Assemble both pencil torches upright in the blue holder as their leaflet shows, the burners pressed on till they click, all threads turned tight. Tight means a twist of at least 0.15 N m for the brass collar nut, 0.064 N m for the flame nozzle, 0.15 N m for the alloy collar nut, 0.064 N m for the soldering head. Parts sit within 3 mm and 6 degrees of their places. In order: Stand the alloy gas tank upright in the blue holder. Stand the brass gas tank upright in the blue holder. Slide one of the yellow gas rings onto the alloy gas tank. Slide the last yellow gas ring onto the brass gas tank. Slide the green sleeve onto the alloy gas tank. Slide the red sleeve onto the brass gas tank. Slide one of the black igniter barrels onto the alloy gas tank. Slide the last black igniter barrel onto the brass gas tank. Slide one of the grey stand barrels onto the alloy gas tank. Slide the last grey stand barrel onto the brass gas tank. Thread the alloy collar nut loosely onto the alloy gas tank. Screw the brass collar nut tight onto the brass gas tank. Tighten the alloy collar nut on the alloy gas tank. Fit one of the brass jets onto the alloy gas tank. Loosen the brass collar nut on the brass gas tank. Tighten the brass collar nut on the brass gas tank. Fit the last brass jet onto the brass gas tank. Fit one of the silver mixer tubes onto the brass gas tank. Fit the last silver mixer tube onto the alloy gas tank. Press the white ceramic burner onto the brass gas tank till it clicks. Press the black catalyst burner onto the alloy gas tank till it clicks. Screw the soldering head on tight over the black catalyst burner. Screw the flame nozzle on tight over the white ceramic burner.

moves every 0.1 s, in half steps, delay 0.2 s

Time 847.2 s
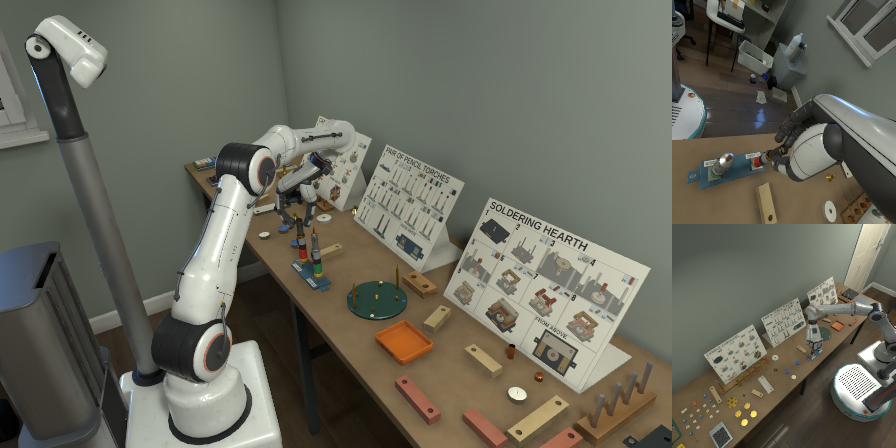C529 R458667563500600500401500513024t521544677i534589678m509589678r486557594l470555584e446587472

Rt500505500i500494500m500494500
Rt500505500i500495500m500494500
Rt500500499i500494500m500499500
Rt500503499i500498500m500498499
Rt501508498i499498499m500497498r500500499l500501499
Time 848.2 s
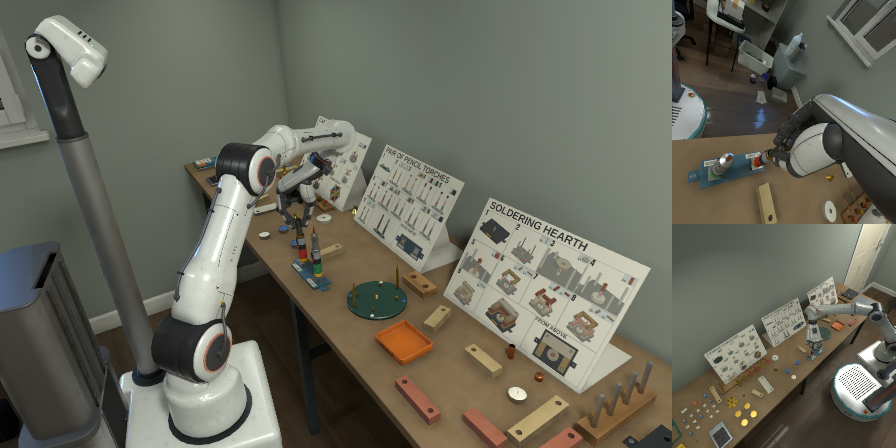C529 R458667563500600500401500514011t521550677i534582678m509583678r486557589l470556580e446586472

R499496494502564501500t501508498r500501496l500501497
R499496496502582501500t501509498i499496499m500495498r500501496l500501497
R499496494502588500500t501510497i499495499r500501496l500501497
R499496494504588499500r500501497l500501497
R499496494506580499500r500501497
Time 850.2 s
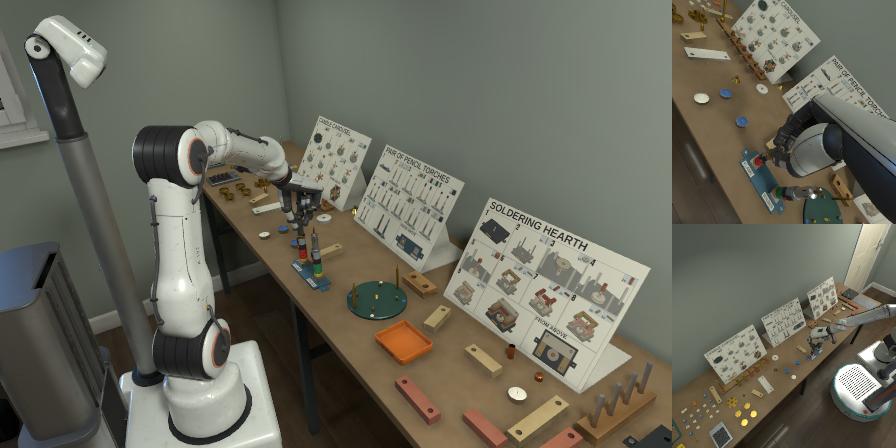C529 R458667563499600500561500579011t521550677i534581678m509583678r486561580l469559572e424565438

R500496500498574499500
R500498500498586499500
R498498500498592499500
R498498499498594500500
R498500499498594500500
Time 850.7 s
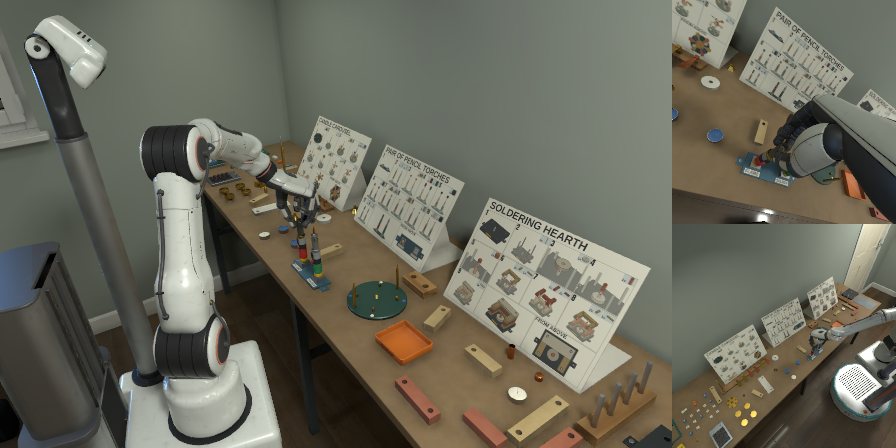C529 R458667563500600501598500519011t521550677i534581678m509583678r486561580l469559572e422570452

R500500500496592501500
R500500500496590501500
R500500500496586501500
R500500498497578503500
R500502498499572502500
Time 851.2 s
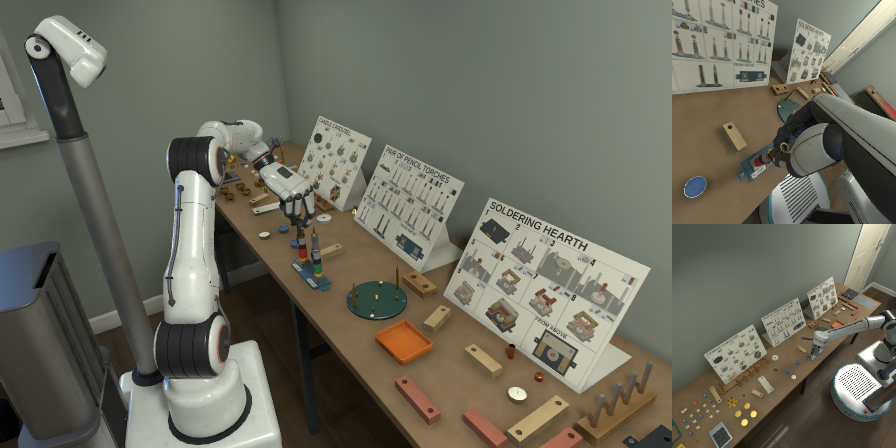C529 R458666563501600501578500437011t521550677i534581678m509583678r486561580l469559572e423585477

R500502498499562502500
R500502498499548502500
R500500498499530502500
R500500498
Rt502508498
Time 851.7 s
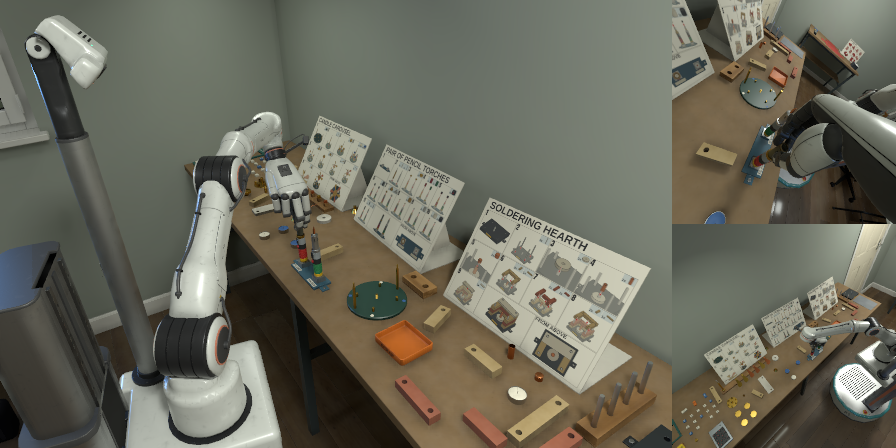C529 R458667563500600500537500407010t521550677i534581678m509583678r486561580l469559572e428599489

R499500496500500500500i499496498m500496498
Rt502507498l501500501
Rr500500501
Rt501507498r500499501
hold
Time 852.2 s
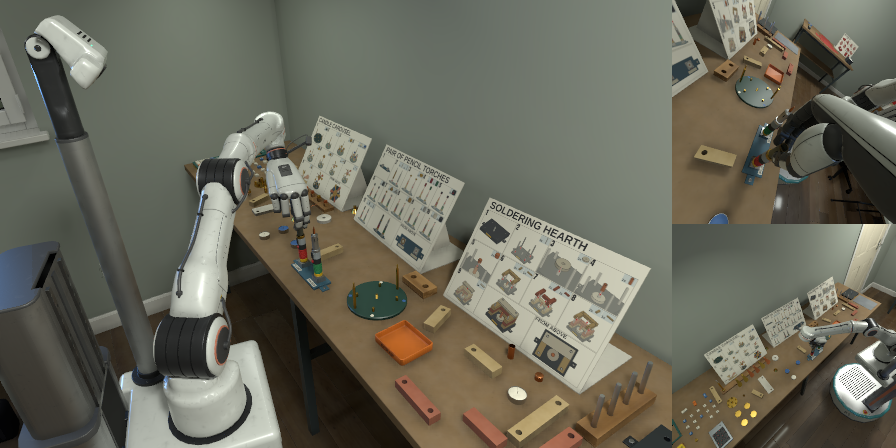C529 R458667563500600500536500407011t522550677i534581678m509582678r486561580l469559573e429600489

hold
R499498496500484500500t500504499i500498499m500498499
R499496496500462500500t500501500i500499500m500499500
R499494496500444500500t500499500i500501500m500501500
R499496496502430500500t500498500i500502500m500502500
R497496497502420500500t500498500i500502500m500503500
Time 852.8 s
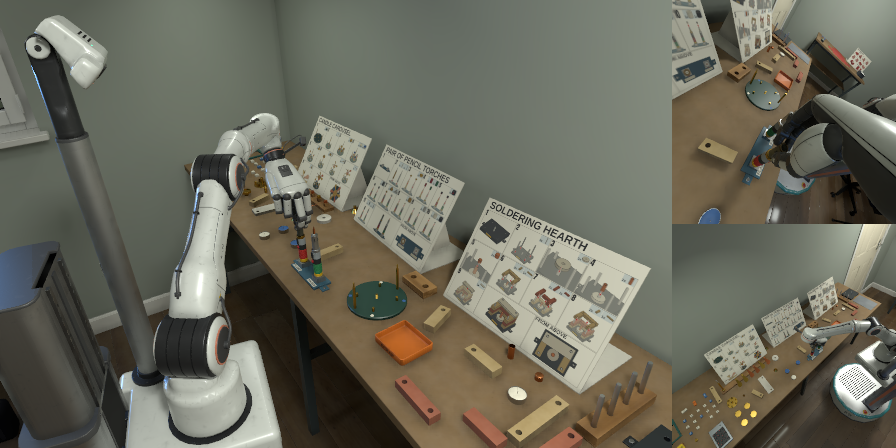C529 R458667563500600499558500419013t522549677i534582678m509583678r486560581l469559573e426593484

R497494497501416498500t500498500i500503500m500503500
R499494496501412498500t500495500i500506500m500505500r500499503l501498503
R499494496503410497500l500498505
R499494496504406499500t499497500m500503500r500498508
R499496496502406500500r500499506l501498508
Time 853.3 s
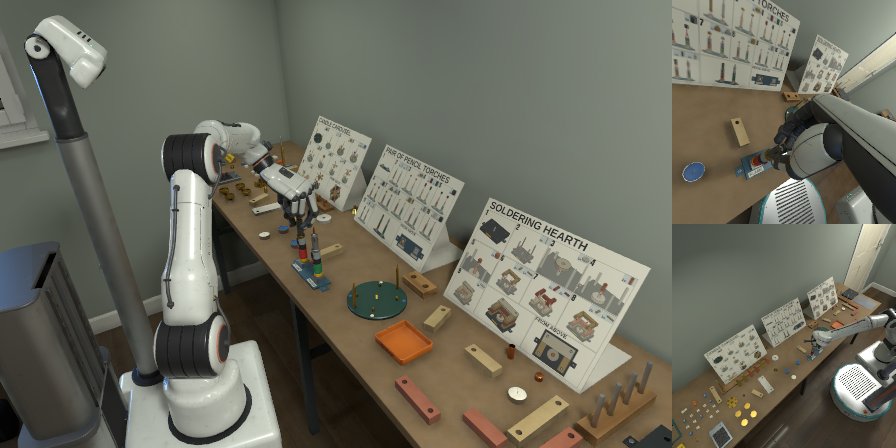C529 R458667563500600499597500478022t522544677i534587678m509588678r486560582l469558575e422579468

R499496496502406500500r500500505
R500496498504406499500r500500503l501499505
R501496498504414499500r500500503
R501496496504434501500
R501496498504446501500r500499502
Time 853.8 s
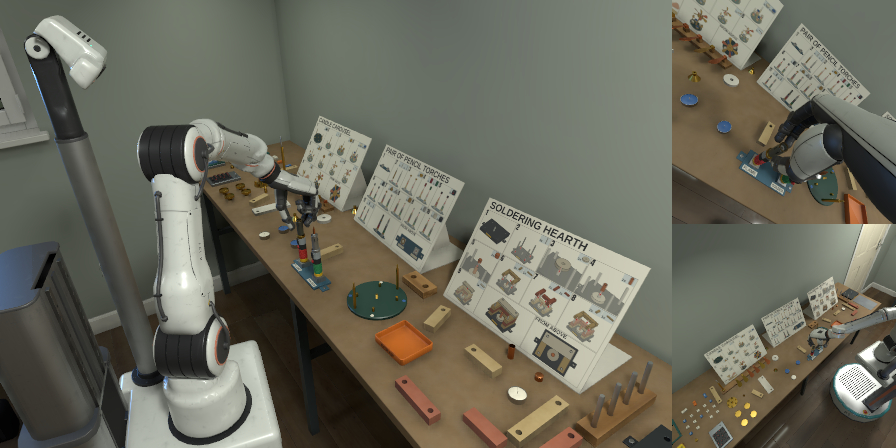C529 R458667563500600498579501561026t521542677i534590678m509590678r486558591l470555584e423567444

R503494497504452501500r500499502
R503496497502456501500
R503496497502460501500
R503498497502462500500
R501498498502464500500
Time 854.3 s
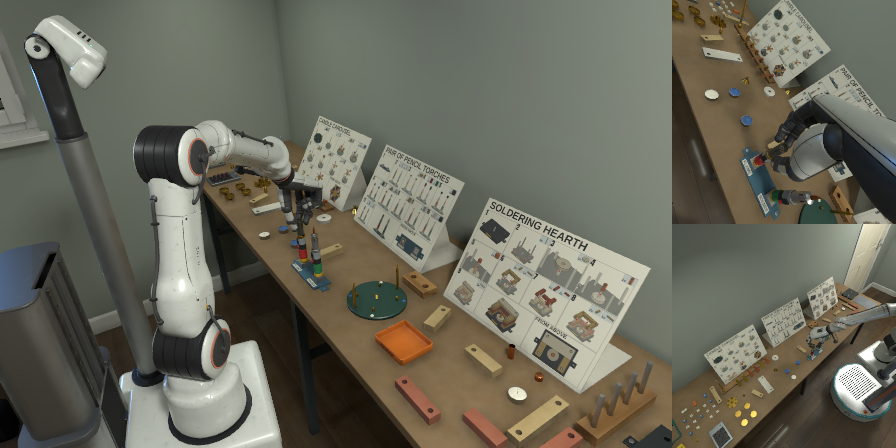C529 R458667563500600499540501592026t521542677i534590678m509590678r486557594l470555584e424565437

R501498498502464501500
R501498498500462502500
R501498498500458502500
R500498500500456502500
R500498500500454502500
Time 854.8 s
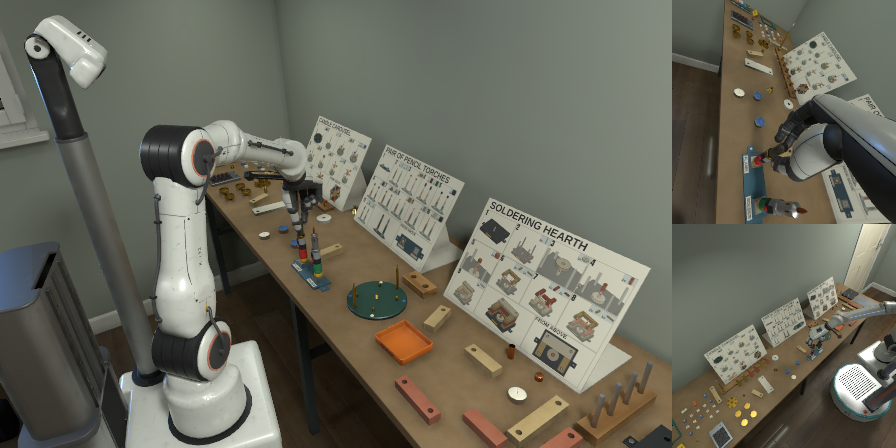C529 R458667563501600499505501600026t521542677i534590678m509590678r486557594l470555584e427566438

R500498498500452502500
R501498498500442502500
R500498500500434502500
R500500500499426502500
R500500498498416500500
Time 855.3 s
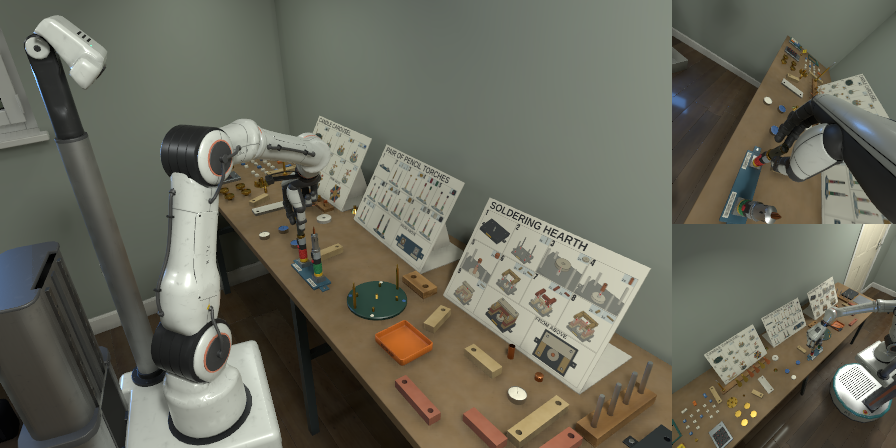C529 R458667563501600500457500590026t521542677i534590678m509590678r486557594l470555584e433568445

R500500498498410500500
R500500500497410503500
R500500500497424503500
R500500498497448503500
R500500498496470501500
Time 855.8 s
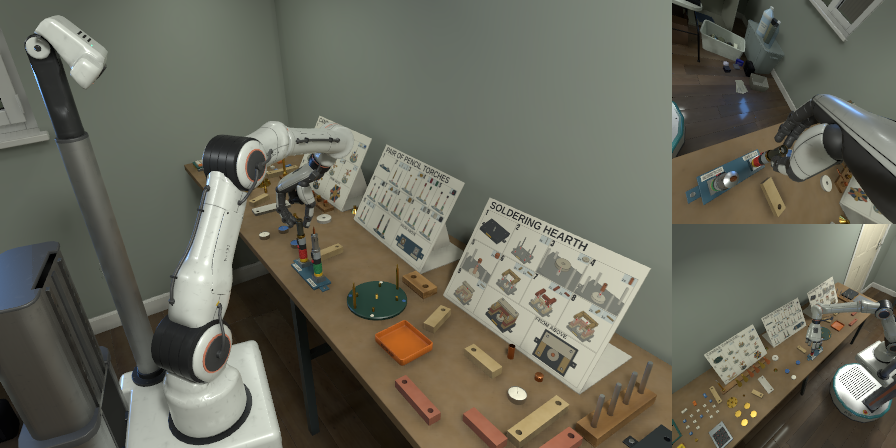C529 R458667563501600502405500532026t521543677i534590678m509590678r486557594l470555584e443580464

R500500498496486501500
hold
hold
Rt500504500i500498500m500497500
Rt500507500i500495500m500495500
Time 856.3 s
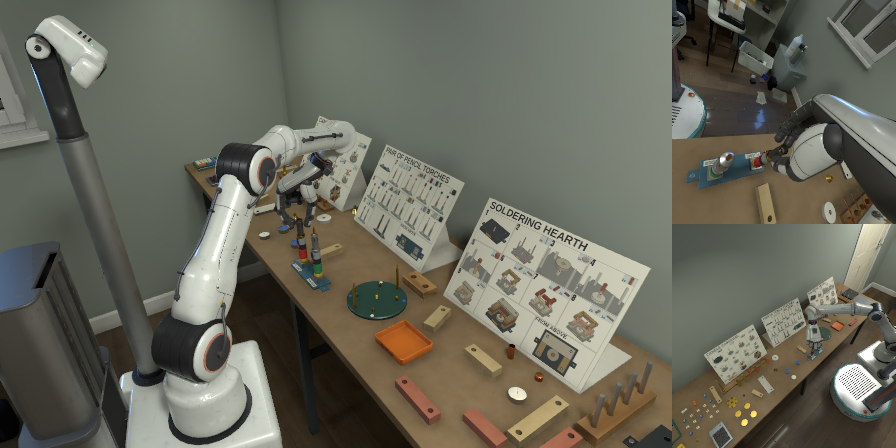C529 R458667563500600500401500512026t521543677i534590678m509590678r486557594l470555584e447587472

Rm500495500
Rt500507500i500495500m500494500
Rt500506499i500495500m500495500
Rt500501499i500495500m500499499
Ri500497500m500500499
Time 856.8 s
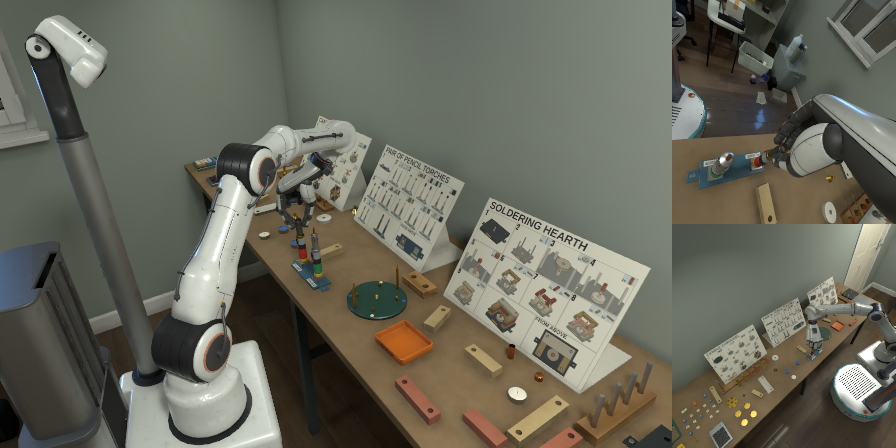C529 R458667563500600500401500513013t521550678i534583678m509583679r486557594l470555584e447587472

Rt500507498i499499499m500497498r500500499
Rt501512498i499498499m499495499r500500496l500501497
Rt501510498i499499499l501501496
R500496498500502500500i499497499r500500496
R500498498500516500500m500495498r500500496l501501497
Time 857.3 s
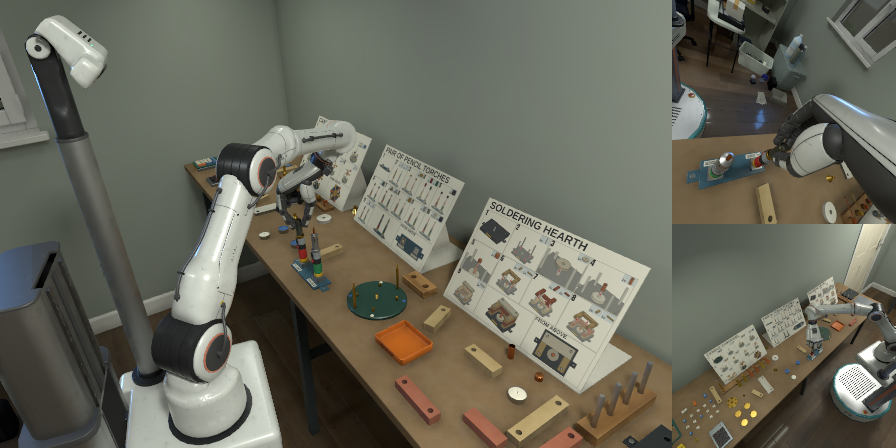C529 R458667563500600500401500513011t521551677i534583678m509583678r486557591l470556582e447587472

R499498496500534500500t500507498r500500496l500501497
R499496494502558500500t500508498i499495499r500500496l500501497
R499496496502578500500t500509497i499495498m500495498r499501496l500501497
R499496496502588500500t501510497r499501496l500501497
R499496496504590499500r500501496l500501497
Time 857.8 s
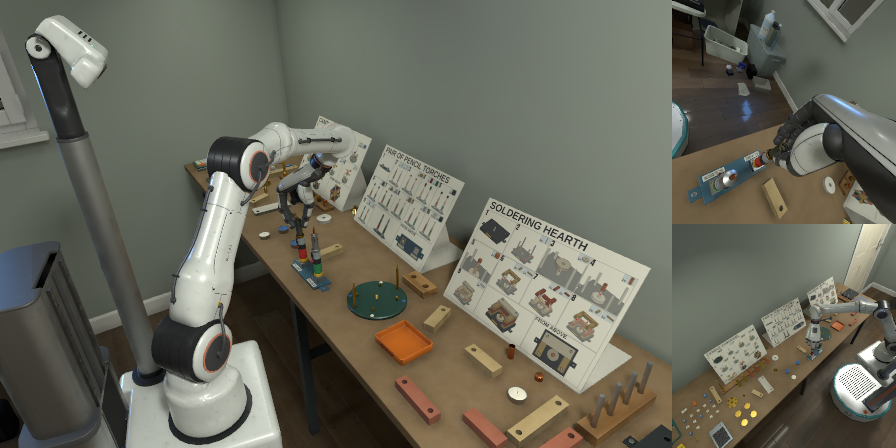C529 R458667563500600499411500545010t521551677i534582678m509583678r486557586l470557577e444581466

R499496494504582499500r500501497l500501497
R499494494503574497500r500502498
R499494496503566497500
R500494498503558497500m500494498r499502499
R500496498503548497500
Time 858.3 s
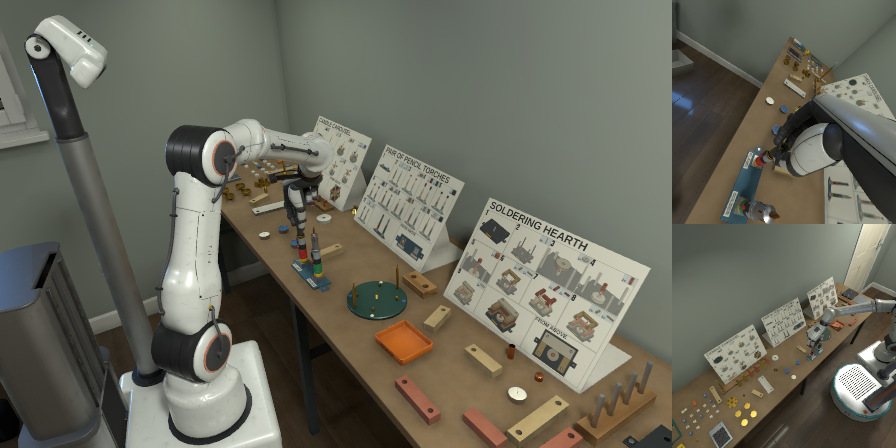C529 R458667563499600498473501596010t521551677i534582678m509583678r486559581l469559573e432568444

R500496498501546498500
R499494496501544498500
R498494499501540498500
R498496499501538498500
R498496499501538498500
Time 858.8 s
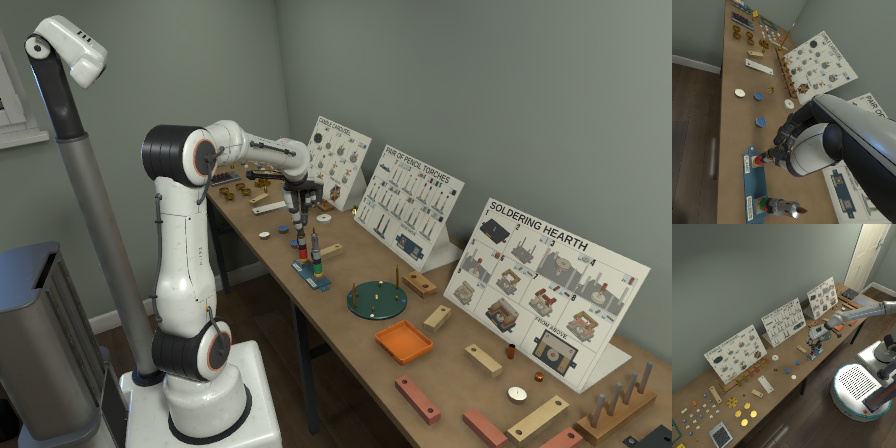C529 R458667563499600499516501599010t521551677i534582678m509583679r485560580l469559573e427566438

R500496498500538498500
R500496500500540498500
R498496500500542498500
R498496499500546498500
R500496498500550498500
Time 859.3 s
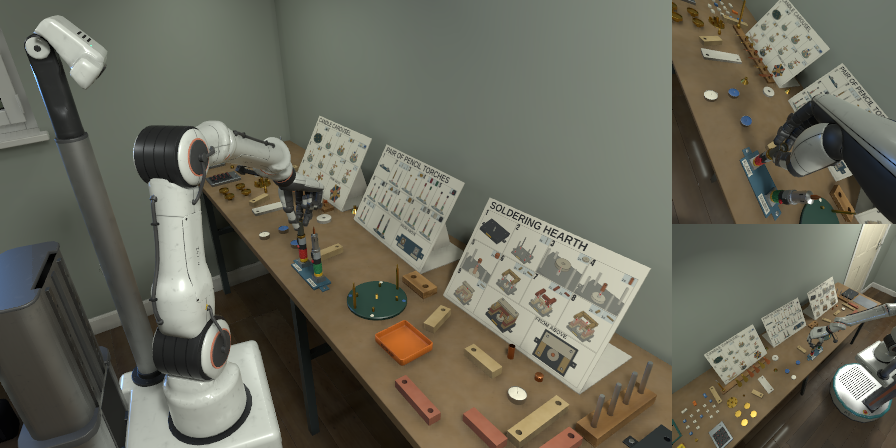C529 R458667563499600500548501588010t521551677i534582678m509583679r485560580l469559573e425565437

R500496500500554498500
R498496500500566498500
R498498500500582498500
R498498500498594499500
R498498500498594499500
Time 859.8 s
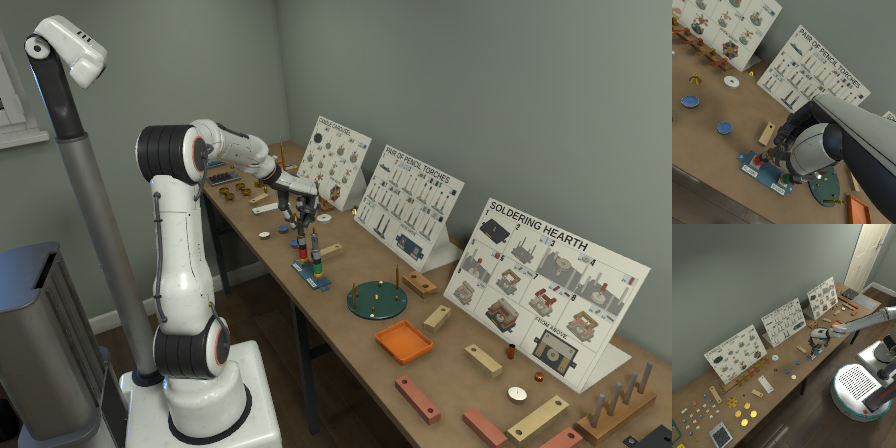C529 R458667562499600501587500549010t521551677i534582678m509583679r485560580l469559573e423567443

R498498500498592500500
R500498500496590501500
R500500500496588501500
R500500500498588500500
R500500498498584500500
